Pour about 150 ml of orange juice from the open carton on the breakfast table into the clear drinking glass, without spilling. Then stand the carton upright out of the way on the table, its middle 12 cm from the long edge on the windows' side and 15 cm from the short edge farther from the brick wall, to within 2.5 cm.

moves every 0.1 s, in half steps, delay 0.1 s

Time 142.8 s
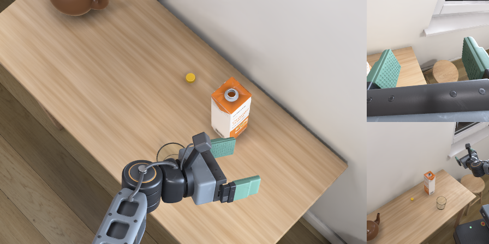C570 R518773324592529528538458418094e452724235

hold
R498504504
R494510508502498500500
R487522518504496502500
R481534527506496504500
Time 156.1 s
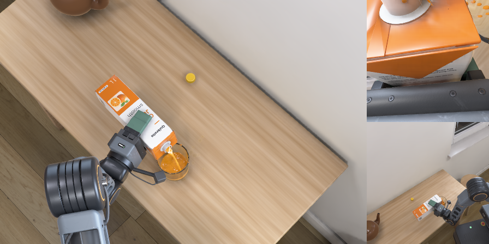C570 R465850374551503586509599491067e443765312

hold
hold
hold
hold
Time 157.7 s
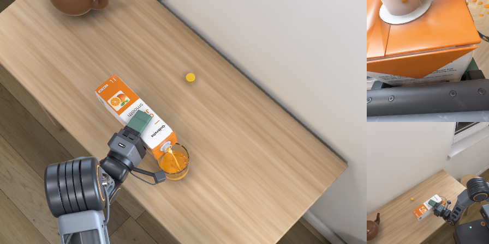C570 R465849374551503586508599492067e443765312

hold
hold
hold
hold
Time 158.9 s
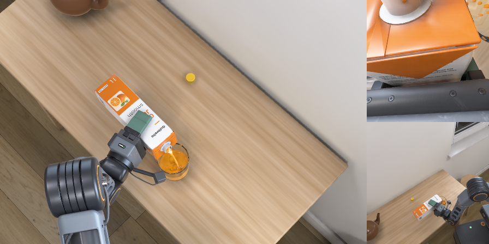C570 R465849373551503586507599493067e443765312

hold
hold
hold
hold
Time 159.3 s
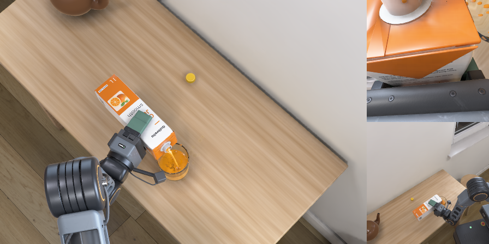C570 R465849373551503586507599493067e443765312

hold
hold
hold
hold
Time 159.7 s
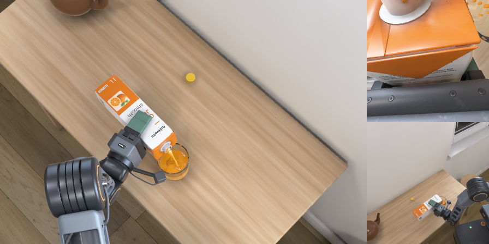C570 R465849373551503586507599493067e443765312

hold
R500498500498500500500
R500500500496500496500
R500504500490500490500
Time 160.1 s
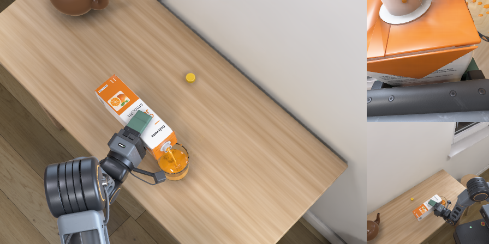C570 R465849374551504586508599491067e443765312

R500508498486500486500
R502502496481500481500
R502494496477500479500
R504486494475500477500
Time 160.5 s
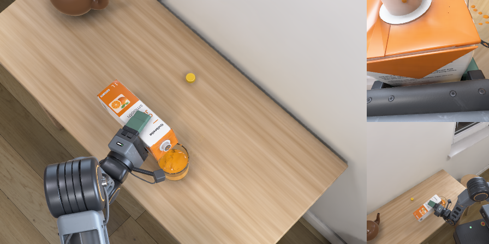C570 R465851373552508585521595478067e443765311

R506486494475500477500
R514482498477500477500
R524474507477500477500
R543466519475500477500
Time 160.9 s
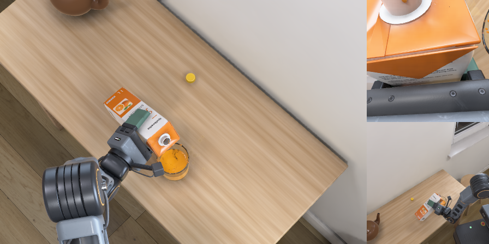C570 R467848373555516582538583459067e444759308

R561460530475502477500
R577458526477504477500
R583460519477506477500
R590464507475508477500
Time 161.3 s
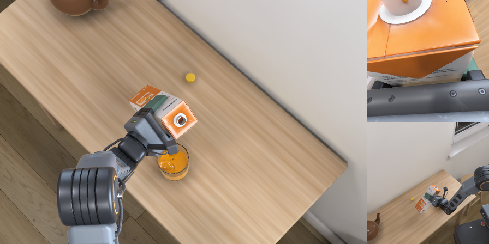C570 R481841378560521577551565443067e452753305

R594466497475510479500
R600470487477510479500
R605474479475510479500
R607480473475512481500
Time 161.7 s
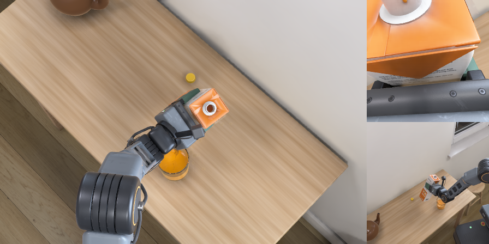C570 R502835377569525568555542428066e461749301

R607486467474514483500
R605494461474514483500
R603500457476512483500
R599512453478510485500
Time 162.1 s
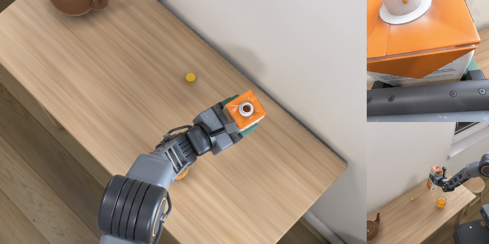C570 R525833371579528555552518416066e471748298

R593522453478510487500
R573530462484508492500
R551536472
R529534481498502500500
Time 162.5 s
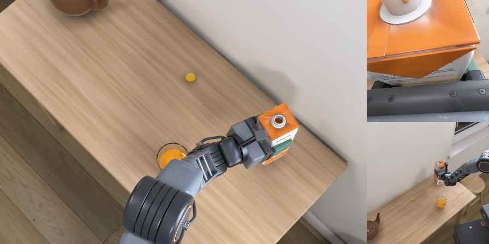C570 R544838362584528546547502412066e481752297

R516530488
R506524494
R502520496498500498528
R500510498
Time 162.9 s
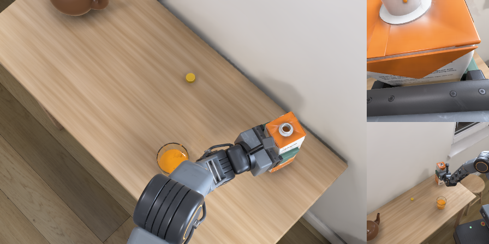C570 R547845360585528545547501412066e485757299

R498502500
hold
hold
hold
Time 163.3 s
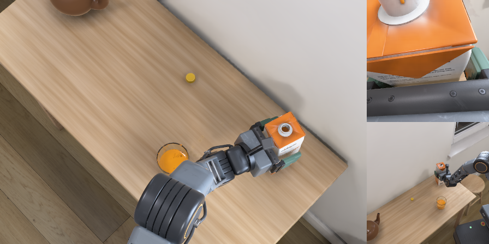C570 R547845360585528545547500412093e486758300

hold
hold
R492498496
R480494489
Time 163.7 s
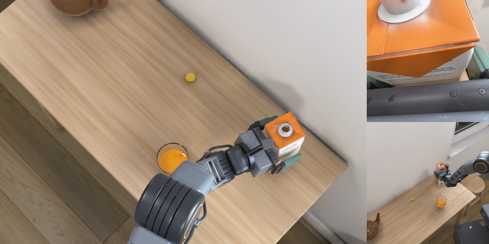C570 R547846360585528545547500412094e486758300

R463484481498500504500
R451478474496500508500
R443472472491500518500
R445470472487500526500
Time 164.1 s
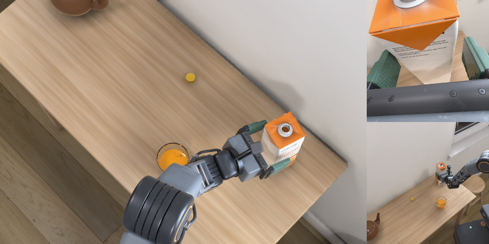C570 R538842355583532545547500412094e481752298

R449466474485500528500
R457466477487500522500
R468472485494500514500
R480480491
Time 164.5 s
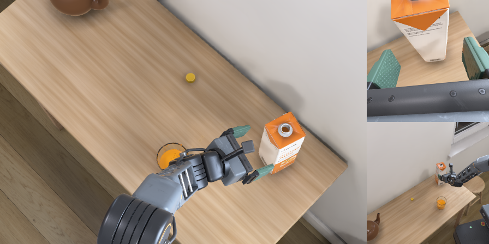C570 R528835350576550541547500412094e473740287

R492490496498500502500
hold
R500500500
hold
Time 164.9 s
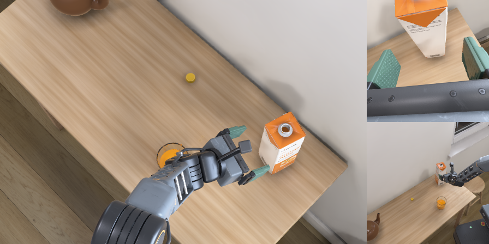C570 R526833349576552540547500412094e471737284

hold
hold
hold
hold
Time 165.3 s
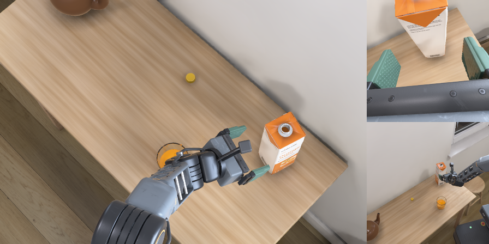C570 R526833349576552540547500412094e471737284

hold
hold
hold
hold
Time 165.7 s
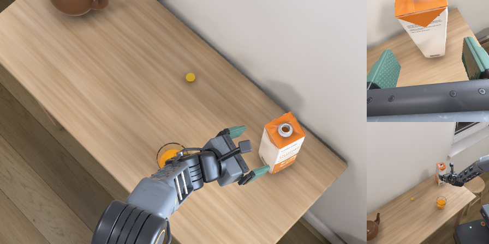C570 R526833349576552540547500412094e471737284

hold
hold
hold
hold
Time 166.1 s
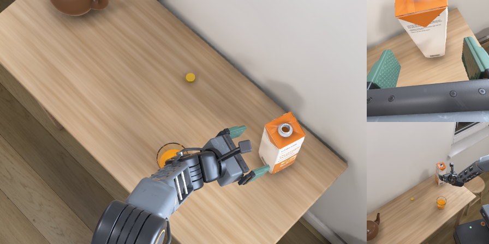C570 R526833349576552540547500412094e471737284

done
